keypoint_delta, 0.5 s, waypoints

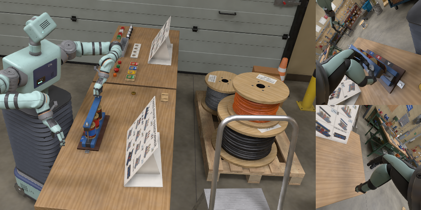R -400 1024 1133, 0 100 0, 71 0 -70, 66, tips 12 0 105, 18 79 106, 3 79 105. L -289 1095 1617, 0 100 0, 33 0 94, 9, tips 14 -23 91, 15 -53 92, 6 -37 56. Base. Camera 2085, 3 58 82, 100 -6 0

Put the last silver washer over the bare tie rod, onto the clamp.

R500500500503499497497499504t500501500i500499500m500500500 L499511501499500495502500504t500499499i500503499m500500500 B500500500
